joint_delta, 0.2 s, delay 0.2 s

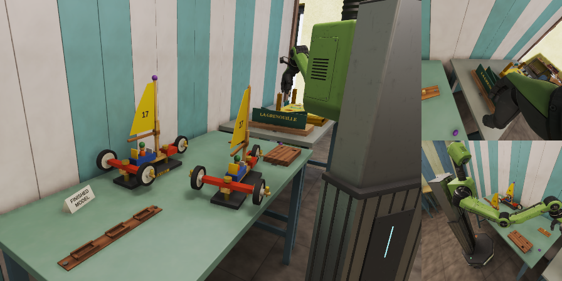R joints 60 13 66 -91 11, 716 -304 306, -1 0 -100, 94 -34 0, 38, tips 15 20 124, 24 73 125, 6 74 126, -10 40 66. Torso joints 690. Base. Camera -535 610 493, 89 -35 -31, -36 -93 3

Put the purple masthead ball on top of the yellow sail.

R416493466618521501t500500500i500500500m500500500r500500499 B500500500
